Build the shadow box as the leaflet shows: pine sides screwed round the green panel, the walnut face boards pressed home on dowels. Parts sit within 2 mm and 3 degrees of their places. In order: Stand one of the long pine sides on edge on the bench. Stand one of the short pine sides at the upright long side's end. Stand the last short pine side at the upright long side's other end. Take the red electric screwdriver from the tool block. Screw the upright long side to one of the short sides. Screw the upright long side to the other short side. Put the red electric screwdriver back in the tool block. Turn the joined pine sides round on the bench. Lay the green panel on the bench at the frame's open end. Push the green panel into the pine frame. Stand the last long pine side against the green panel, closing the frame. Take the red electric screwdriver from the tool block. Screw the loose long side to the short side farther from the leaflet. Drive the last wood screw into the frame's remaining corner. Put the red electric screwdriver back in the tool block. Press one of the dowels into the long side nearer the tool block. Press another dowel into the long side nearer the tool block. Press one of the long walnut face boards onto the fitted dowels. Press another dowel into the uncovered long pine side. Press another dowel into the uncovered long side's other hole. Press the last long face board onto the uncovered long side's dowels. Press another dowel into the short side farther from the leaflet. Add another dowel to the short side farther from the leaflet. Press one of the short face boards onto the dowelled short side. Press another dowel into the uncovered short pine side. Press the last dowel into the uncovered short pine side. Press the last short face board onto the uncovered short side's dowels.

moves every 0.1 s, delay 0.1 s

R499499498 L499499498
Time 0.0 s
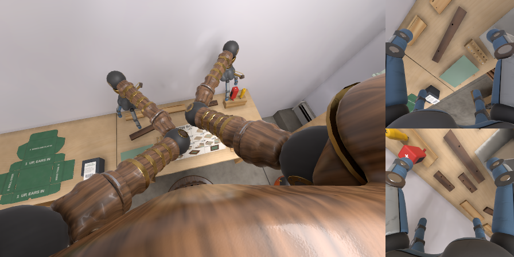C565 R550699423500600500403500475195t500390679i609500679m500609679r391500679e505635329 L411700374500600500597500525196t500610679i610500679m500390679r390500679e484638298

L500496498
L500492499
L500491499
hold
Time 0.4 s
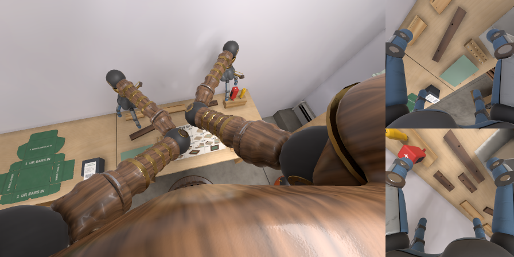C565 R550699423500600500403500475195t500390679i609500679m500609679r391500679e505635329 L411698374500600500597500525196t500610679i610500679m500390679r390500679e484637299

hold
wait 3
L499499497
hold
L499499498
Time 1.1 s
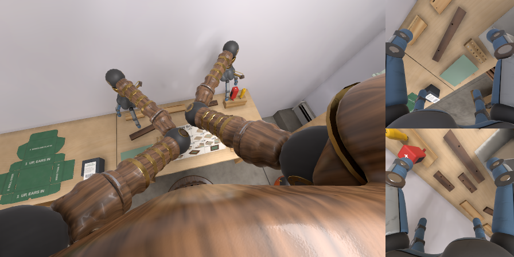C565 R550699423500600500403500475195t500390679i609500679m500609679r391500679e505635329 L411698373500600500597500525196t500610679i610500679m500390679r390500679e484637298

hold
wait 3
L498499499
L497499499500501501500
L496499499500502502500
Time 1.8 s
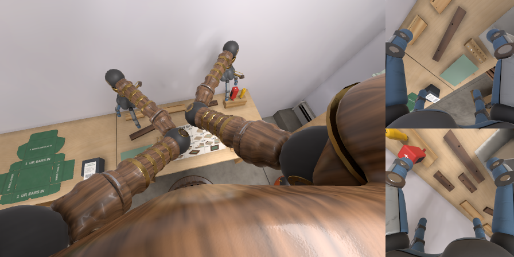C565 R550699423500600500403500475195t500390679i609500679m500609679r391500679e505635329 L411698373500600500597500525196t500610679i610500679m500390679r390500679e484637299

L496498500500503502500
L494497500500503502500
L493498500499503503500e491504501
L492498500499503503500e489506500
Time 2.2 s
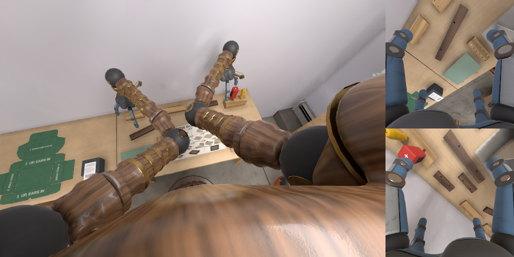C565 R550699423500600500403500475195t500390679i609500679m500609679r391500679e505635329 L408697374496600499598504521196t500610679i610500679m500390679r390500679e482639298

L491497500499504504500e490505500
L491497500499505504500e490505500
L491497501499506504500e490506500
L490497500499506505500e489506499
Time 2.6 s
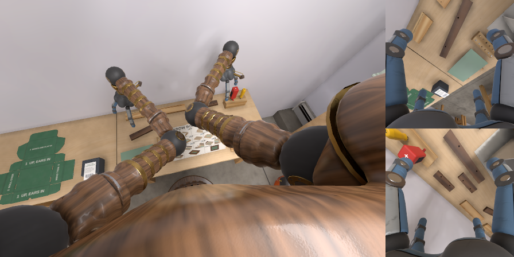C565 R550699423500600500403500475195t500390679i609500679m500609679r391500679e505635329 L405696375491600498598509515196t500610679i610500679m500390679r390500679e479641297

R500498499 L490497500498506505500e488507499
L490498500498507506500e487507499
L489499500497508506500e487508497
L490498500497508506500e486507497
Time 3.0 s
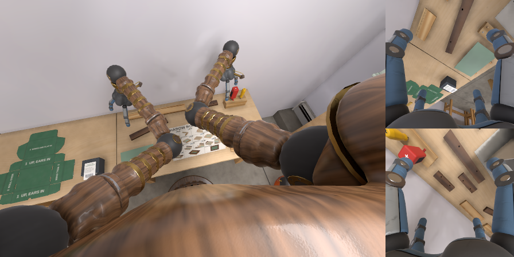C565 R550699423500600500403500475195t500390679i609500679m500609679r391500679e505635329 L400695375481598496598519503196t500610679i610500679m500390679r390500679e474645295

L490499499497509506500e486508496
L490500499496509507500e486509495
L491501498495510507500e485510495
L491502497495510507500e485510493
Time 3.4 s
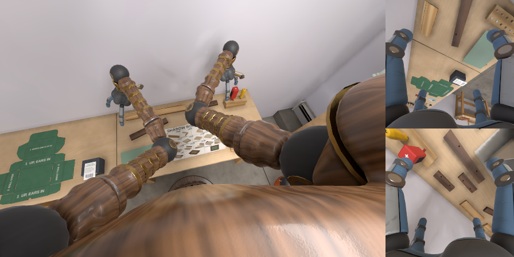C565 R550699423500600500403500475195t500390679i609500679m500609679r391500679e505635329 L395695376471595493595528488196t500610679i610500679m500390679r390500679e468650292

L492503497495510507500e485509492
L493505496494511507500e485509491
L494506495494511507500e484510491
L495507495494511506500e484510490
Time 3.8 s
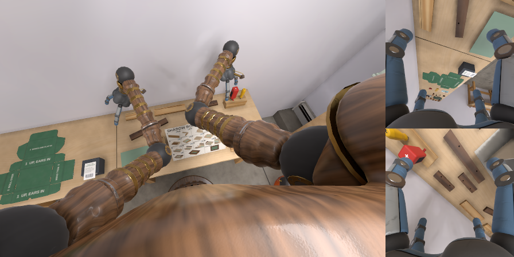C565 R550699423500600500403500475195t500390679i609500679m500609679r391500679e505635329 L392697375459591490588536470196t500610679i610500679m500390679r390500679e461655287

L497508496495511505500e483510490
L498509497497510502500e482509490
L500509499500509499500e482508490
L503507503504508495500e482507491
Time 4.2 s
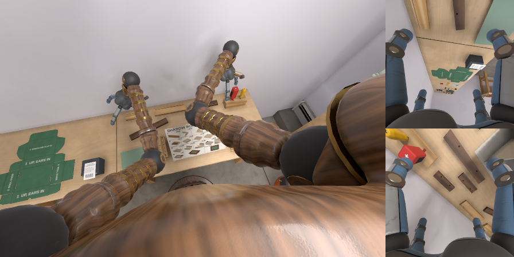C565 R550699423500600500403500475195t500390679i609500679m500609679r391500679e505635329 L391700374452587491581539455196t500610679i610500679m500390679r390500679e455659282

L506504506507506491500e482506493
L508500509509504489500e484504496
L510496510510503488500e485503497
L512492512511502487500e486502498
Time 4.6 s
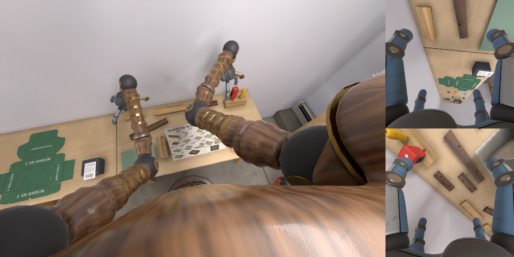C565 R550699424500600500403500475195t500390679i609500679m500609679r391500679e505635329 L393703377462592502580534451196t500610679i610500679m500390679r390500679e448662277

L513489512511502486500e487501498
L515485511512502486500e488501498
L516481511512503485500e488502498
L518479511512503485500e488501499
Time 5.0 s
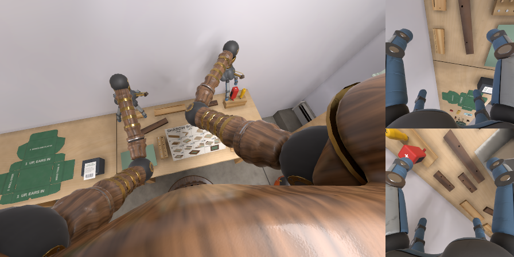C565 R550699424500600500403500475195t500390679i609500679m500609679r391500679e505635329 L401698384483596521585525453196t500610679i610500679m500390679r390500679e441664274

L519476510512503485500e488501498
L520473508512504485500e488501498
L520469507512505484500e488500499
L520465506512505484500e488499500
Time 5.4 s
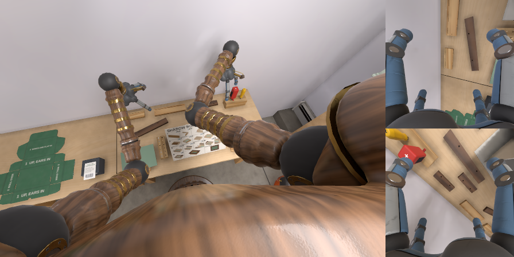C565 R550699424500600500403500475195t500390679i609500679m500609679r391500679e505635329 L411687389506593537586514451196t500610679i610500679m500390679r390500679e436665272

L520462504511505485500e488499501
L520459502511506485500e487499502
L519454500512507485500e486498503
L517449498512508485500e485497504
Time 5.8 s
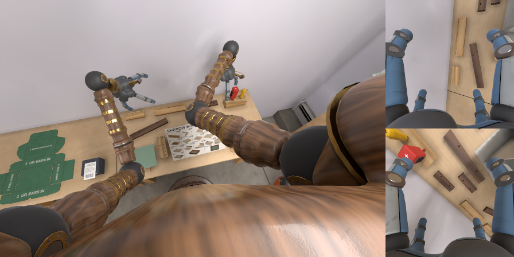C565 R550699424500600500403500475195t500390679i609500679m500609679r391500679e505635329 L421670391529582550584503446196t500610679i610500679m500390679r390500679e431665271

L515445497511508486500e484495507
L512442496511509487500e482494511
L509440495511509489500e480492513
L505440494511509492500e477490516
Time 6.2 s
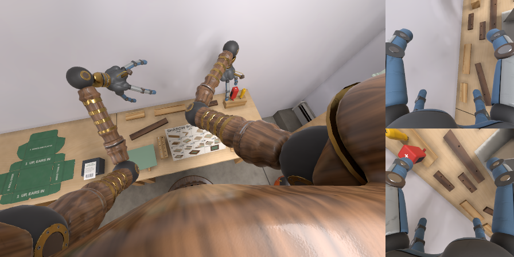C565 R550699424500600500403500475195t500390679i609500679m500609679r391500679e505635329 L427649390548567557578498437196t500610679i610500679m500390679r390500679e426664273

L502440494510509495500e474487518
L498442493509509497500e471485520
L495444492509508500500e469482520
L493447491508508502500e466480519
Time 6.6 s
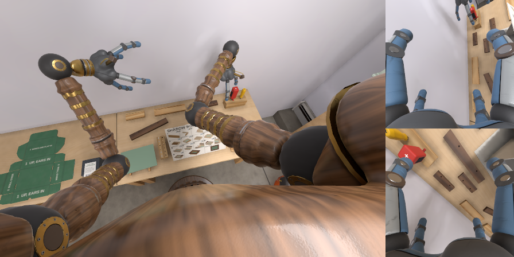C565 R550699424500600500403500475195t500390679i609500679m500609679r391500679e505635329 L429624388560555558569502427196t500610679i610500679m500390679r390500679e415659279

L491450489507507504500e463477518
L490455487506507505500e462476516
L490460485504507506500e462475513
L490465484503507507500e461474509
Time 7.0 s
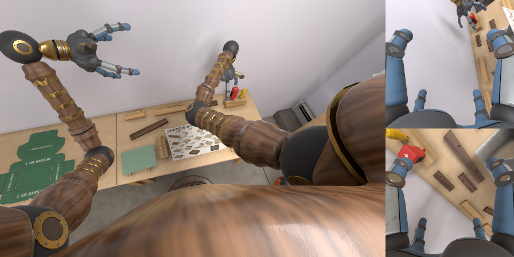C565 R550699424500600500403500475195t500390679i609500679m500609679r391500679e506635329 L425602384563553557560514421196t500610679i610500679m500390679r390500679e400650286

L489469482503506508500e460474505
L489473480502506508500e461474502
L490477478500506509500e461472499
L490482478499506509500e462471496
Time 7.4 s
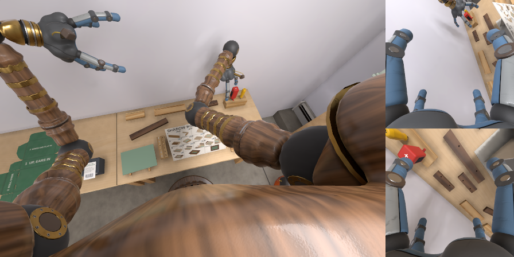C565 R550699423500600500403500475195t500390679i609500679m500609679r391500679e506635329 L420588375561559553549525416196t500610679i610500679m500390679r390500679e378636288

L489486477498505509500e463472493
L489489477497505510500e464471492
L491491478496504510500e466469491
L493495480495504510500e468470489
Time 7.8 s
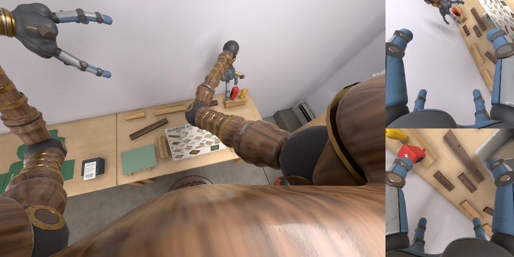C565 R550699424500600500403500475195t500390679i609500679m500609679r391500679e506635329 L415583366556568548540528413196t500610679i610500679m500390679r390500679e366627285

L494498482495504510500e471470489
L495500484495503509500e474471489
L497501486494502509500e477471490
L498503489494502509500e479471491
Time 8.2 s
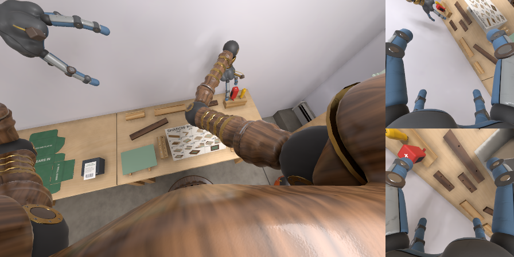C565 R550699424500600500403500475195t500390679i609500679m500609679r391500679e506635329 L411583358547579540531527409196t500610679i610500679m500390679r390500679e353614280

L499505491494502508500e482472492
L500507492494502508500e484473493
L501507494495502508500e486473495
L501508495495501507500e487474495
